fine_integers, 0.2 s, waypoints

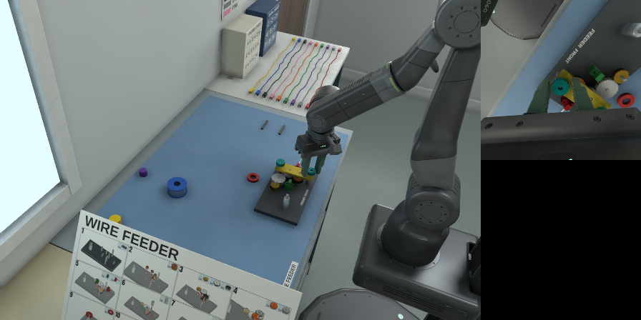R 364 -68 925, 0 1 -100, 72 70 0, 32. Base. Camera 253 843 1688, 26 -72 -64, -92 -39 7
36410,-6777,92537,-12235,-28931,-83,3249,0,0,0

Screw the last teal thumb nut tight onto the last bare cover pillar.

36313,-6815,92608,-8086,-30340,-83,2049,6,-8,-5
